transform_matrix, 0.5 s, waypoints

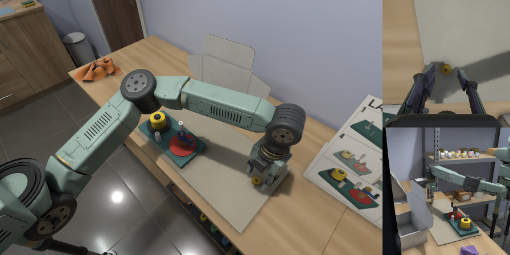R 630 -399 57, 0 1 -100, 28 96 0, 51. Base. Camera 302 -387 629, 51 37 -77, 54 -84 -4
matrix: -0.961 0.278 -0.005 0.630 0.278 0.961 0.005 -0.399 0.006 0.004 -1.000 0.057; gripper: 0.051
base: 0.000 0.000 0.000

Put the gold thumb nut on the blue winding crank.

matrix: -0.960 0.281 -0.001 0.630 0.281 0.960 0.002 -0.399 0.001 0.001 -1.000 0.035
